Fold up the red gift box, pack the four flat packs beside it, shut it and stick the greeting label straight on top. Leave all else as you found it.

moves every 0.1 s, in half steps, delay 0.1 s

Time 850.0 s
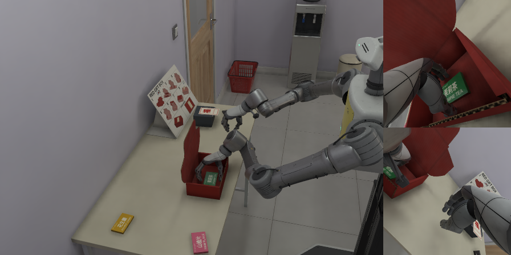C533 R541768652494598518401493508020t516532634i525569636m506569635r489569631e644735686 L509797591491594467599508493080t510500634i525404636m507403635r489406632e564742520

L501452498t501496500r500499500
L502424497
L505412496e476468496
L507422476500498500500e476474482
L503444437500492500500e481492453
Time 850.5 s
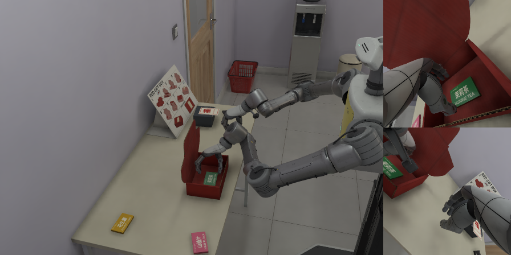C533 R541768652494598518401493508020t516532634i525569636m506569635r489569631e644735686 L510783591490594468599508493076t511495634i525404636m507403635r489403631e560738518

L499474401498488499500e488510425
L489494375498486499500e494514405
L484504362498486499500e499514393
L481508360498486499500e504510390
L481510360498488499500e509506389
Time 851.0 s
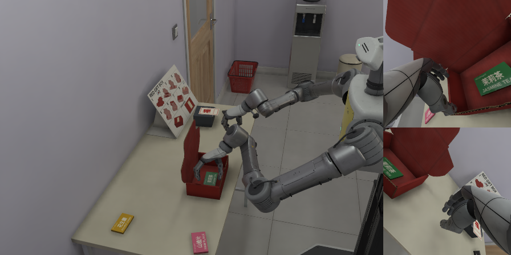C533 R541768652494598518401493508020t516532634i525569636m506569635r489569631e644735686 L508776566493594467600509503075t511495634i525404636m507403635r489403631e557740496

L481508362498488499500e514500392
L480510361498488499500e519494395
L478510363498488499500e524490398
L478512363500486500500e527486402
L477514365500486500500e529484409
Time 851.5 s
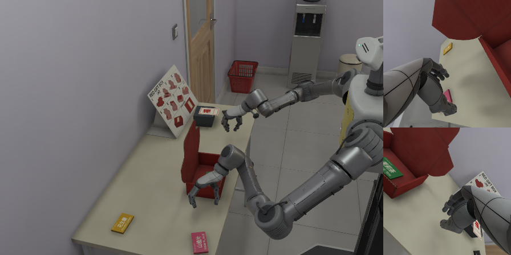C533 R541768652494598518401493508020t516532634i525569636m506569635r489569631e644735686 L502779528497594466599508514075t511495634i525404636m507403635r489403631e562740466

L479518373500486500500e531486422
L481522391500488500500e527488438
L488520425499490502500e518492462
L496508466e506496487
L502500494
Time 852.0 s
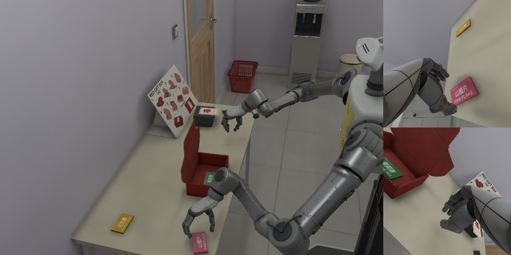C533 R541768652494598518401493508020t516532634i525569636m506569635r489569631e644735686 L497784498501594467597508525075t511495634i525404636m507403635r489403631e570736446

hold
hold
hold
hold
hold
L502500501
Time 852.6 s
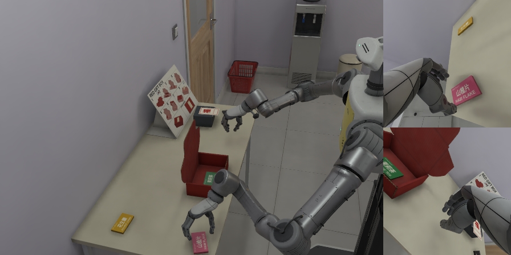C533 R541768652494598518401493508020t516532634i525569636m506569635r489569631e644735686 L497784497501594466596508525075t511495634i525404636m507403635r489403631e570736446

hold
hold
hold
L502526501
L501552503
L501556503
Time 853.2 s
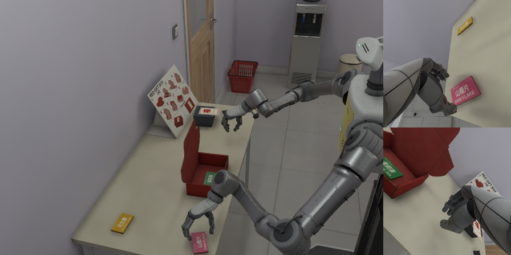C533 R541768652494598518401493508020t516532634i525569636m506569635r489569631e644735686 L497787498501594466596508525075t511495634i525404636m507403635r489403631e570737447

L500544500500500500500
L503532499
L503522499
L503512499
hold
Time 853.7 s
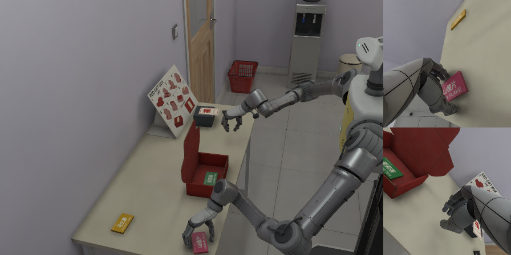C533 R541768652494598518401493508020t516532634i525569636m506569635r489569631e644735686 L496798498501594466596508526076t511496633i525404636m507403635r489403631e572741449

hold
L501508498
Lt501497501i500501500m500502501r500502500
Lt501493501i500505500m500505501r500506500
Lt502489501i500508500m500509500r500509500
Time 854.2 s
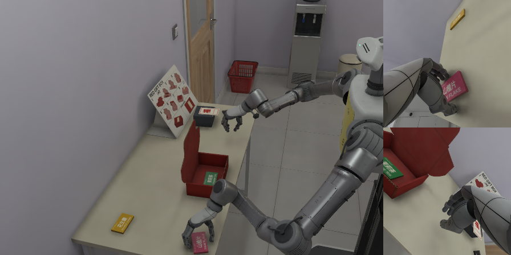C533 R541768652494598518401493508020t516532634i525569636m506569635r489569631e644735686 L496798498502594466597507525076t511495633i525404636m507403635r489403631e572741450

Lt502488500i500510500m500510500r500510500
Li500510500m500511500r500510500
Li500506500m500505500r500505500
Lt502488500i500505500m500505500r500505500
Lt502487501i500504500m500499500r500504500
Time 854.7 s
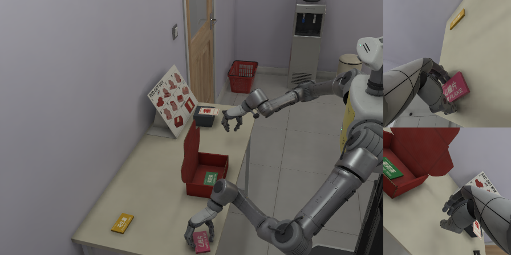C533 R541768652494598518401493508020t516532634i525569636m506569635r489569631e644735686 L497798498503594466597506525060t511493634i525417636m507417636r489417631e572741450

hold
Lt502487500
Lt502489500
Lt501495500
Lt500493499i499505499m500503499r500503500
Lt501485499i499509498m500505499
Lt501477498i499512498m500506499
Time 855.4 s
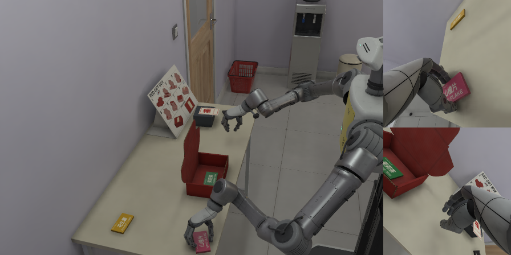C533 R541768652494598518401493508020t516532634i525569636m506569635r489569631e644735686 L496798498502594466597507525056t512492634i525421635m507418635r489423631e572741450

Lt501477498m500504499
L502506497t502476497i499511498m500505499r500503500
L502498497t501476497i499512497
L501482496t501476497i499513497m500505499r500503500
L499454497t501477497i499515497e489480491
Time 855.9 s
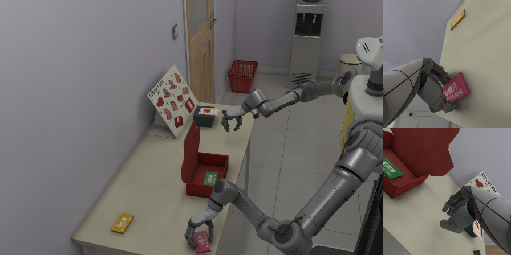C533 R541768652494598518401493508020t516532634i525569636m506569635r489569631e644735686 L497797498502594466596507525051t512489634i525421635m507421635r489426631e572742449

L503436499t501478497e485472490
L504452501t501478497
Lt501478498
L500496500t501479498
Lt501479498
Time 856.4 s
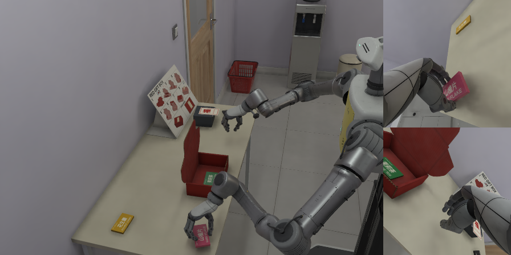C533 R541768652494598518401493508020t516532634i525569636m506569635r489569631e644735686 L497788498501594466596508525051t512488634i525421636m507421635r489427631e570737447

Lt501478497
Lt501478497
L507474519500502500500t501478497
L511434553500508500500t501478498
L517416590500512500500t501479498
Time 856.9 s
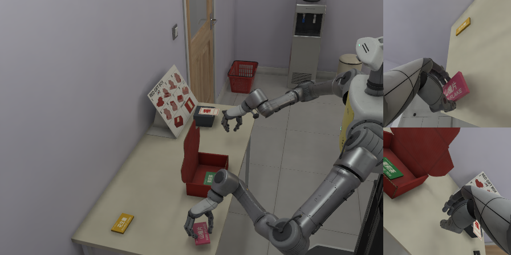C533 R541768652494598518401493508020t516532634i525569636m506569635r489569631e644735686 L497784501501594466597508524051t512488634i525421636m507421635r489427631e569737448

L522430615500512500500t501479498e453494574
L525450632500514500500t501478497e452498593
L524464636498514499500t501478497e458502606
L524476636498512499500t500478497e467504615
L526484638500510500500t500479497e474502618
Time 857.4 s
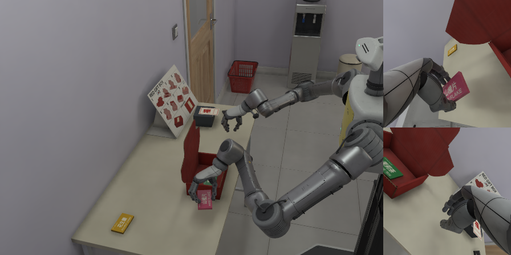C533 R541768652494598518401493508020t516532634i525569636m506569635r489569631e644735686 L502770534497594466599508512051t512488634i525421636m507421635r489427631e559736467

L525488639503512499500t500479497m500506499e481498619
L524494636503512499500t500479497e487494616
L526500638500514500500t500479498e495492619
L527508636500514500500t500479497e503492618
L523518624502514501500t500479497e511492603
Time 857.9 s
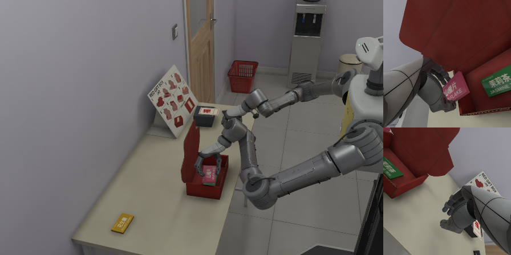C533 R541768652494598518401493508020t516532634i525569636m506569635r489569631e644735686 L508768572493594466600507501051t512488634i526421636m507421635r489427631e554735499

L517532600503514502500t500478497e514496579
L509552566504510501500t500478497
L496574528t500478497
L488582504t500479497m499506498
L492578494t500479497
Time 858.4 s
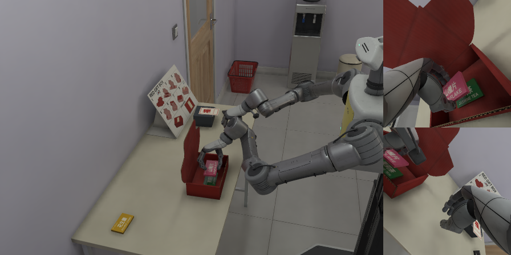C533 R541768652494598518401493508020t516532634i525569636m506569635r489569631e644735686 L510782592491594467600507494051t512488634i526421636m507421635r489427631e559736519

L497560493t500478497
L501540496t500478497
L502522497t500478498
L502510494t500478497
Lt500478498
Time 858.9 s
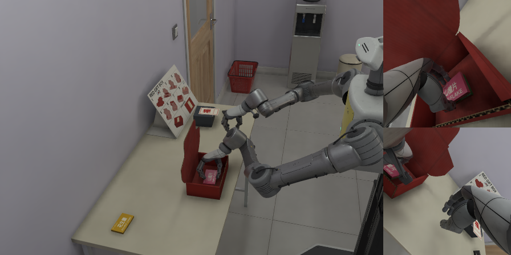C533 R541768652494598518401493508020t516532634i525569636m506569635r489569631e644735686 L509794592491594468599508493051t512488634i526421636m506421635r489427631e563741520

L501500496500500500500t500478497
Lt500478497
Lt500478497
R501494498 Lt500489500i499508499m500503500
R502488497 Lt500500501i500501500m500501500
R502484497 Lt500501500i500499500m500499500r500499500
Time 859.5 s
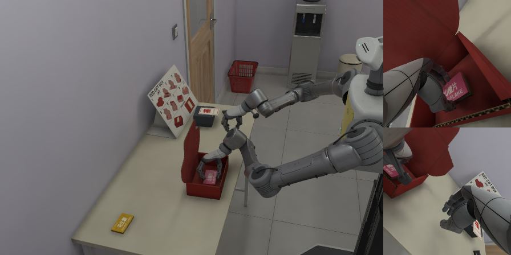C533 R541768652494598518401493508020t516532634i525569636m506569635r489569631e644735686 L509794592490594467599508493051t512489634i526421636m506421634r489427631e563741520

R501484498
R501482498 Lt500500499i500499499m500498500r500498500
R502482497 L502500497t500501500i500499500m500498501r500498500
R502482497 Lt499504500i500495500m500493501r500494500
R501482498 Lt499505500i500489500m500486501r500488500
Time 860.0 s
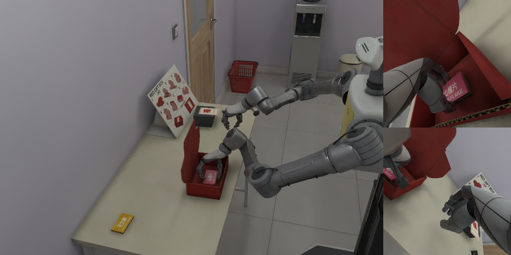C533 R541764652494598518401493508020t516532634i525569636m506569635r489569631e643733687 L509794592490594468599508493056t512491634i526419635m506420634r489426631e563741520

R501482498 L501484498t499506500i499486500m500483500r500485500e492488502
R501484498 L501462498i499489500m500490500r500484500
R502484497 L502438497t500501500r500489500
R502482497 L505418496t500498500r500494500
R502482497 L505420474500502500500t501497500
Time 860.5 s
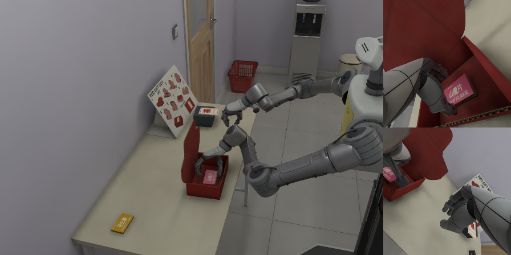C533 R541760652494598518401493508020t516532634i525569636m506569635r489569631e642731687 L509787592490594468599508493079t511498634i525403636m506403635r489405631e560739519

R502484497 L506440434503508499500e472488426
R501484496 L502462396507516497500
R499482494 L499476367509526497500
R501482496 L501484359512532496500e504498318
R502484497 L502486357513534494500e519484313
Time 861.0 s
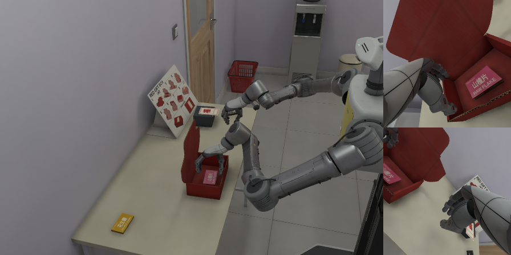C533 R541756652494598518401493508020t516532634i525569636m506569635r489569631e641729688 L510773573487596474598508481076t511495634i525403636m506403635r489403631e555737493

R503486499 L502486360513532494500e534470316
R502488501 L501486361513532494500e548456320
R503488499 L501486373511528495500e553450345
R503488499 L501488390508518496500e551452380
R502490501 L502492425506510499500e537464423
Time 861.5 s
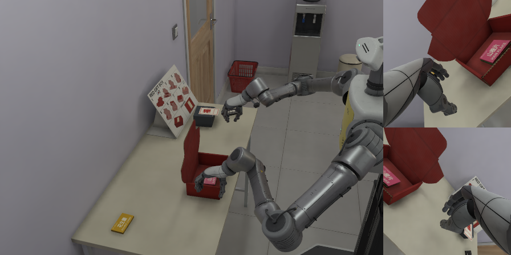C533 R541752652494598518401493508020t516532634i525569636m506569635r489569631e641728689 L510770537485598489588509454076t511495634i525403636m506403635r489403631e565729446

R502496501 L502496465
hold
hold
hold
B503503499
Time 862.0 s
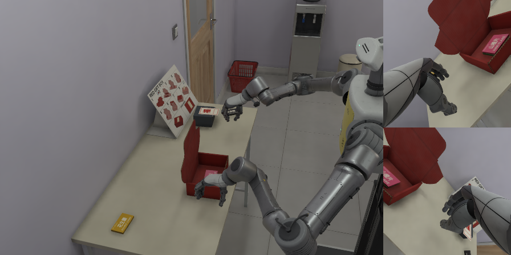C533 R541752652494598518401493508020t516532634i525569636m506569635r489569631e640727689 L509769528485599492586509450076t511495634i525403636m506403635r489403631e570724435

B510512496
B520524491
R493500493 B529534488
B534539487
B535540486
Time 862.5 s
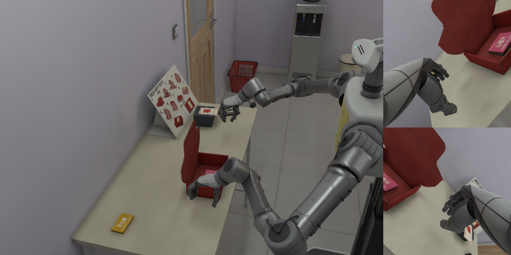C533 R534751649494598518401492510020t516532634i525569636m506569635r489569631e633727683 L500768525485598492585509449076t511495634i525403636m506403635r489403631e558724431

B531536487
L509492504500500500500 B524527490
B513515495
hold
hold
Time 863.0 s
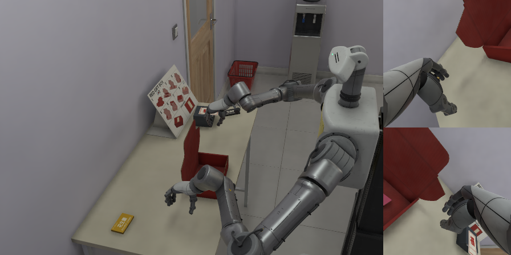C533 R518752641496598519401493514020t516532634i525569636m506569635r489569631e621727673 L479769519486599494583509445076t511495634i525403636m506403635r489403631e535724424

L506496502
hold
hold
hold
hold
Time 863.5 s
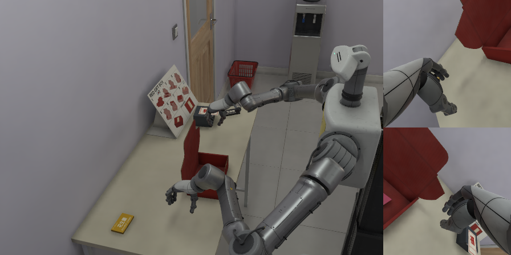C533 R519752642495598518401493514020t516532634i525569636m506569635r489569631e621727673 L480769520485599493583509445076t511495634i525403636m506403635r489403631e535724424

hold
hold
hold
R515516553501510498500t499496500i500503500m500504500r500504500
R530534609501522498500t499493500i500507500m500507500r500507500
